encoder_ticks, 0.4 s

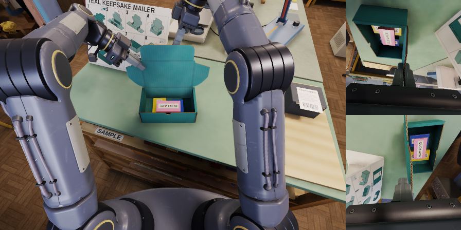R joints -32 50 -30 31 23 103 -73, 571 -11 255, -2 34 -94, -100 -1 2, 0. L joints -23 37 -39 68 47 88 -105, 552 115 178, 0 -71 -71, 100 1 -1, 2. Torso joints 453. Base. Head 0 54. Camera 48 1 577, 58 0 -82, 0 -100 0
1684,2615,1708,2403,2310,3221,1213,0,1789,2472,1604,2824,2580,3053,855,2,453,0,0,2048,2048,2667

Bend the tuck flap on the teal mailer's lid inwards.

1583,2496,1670,2676,2280,3087,1182,0,1788,2472,1604,2824,2581,3050,857,0,453,0,0,2048,2048,2667
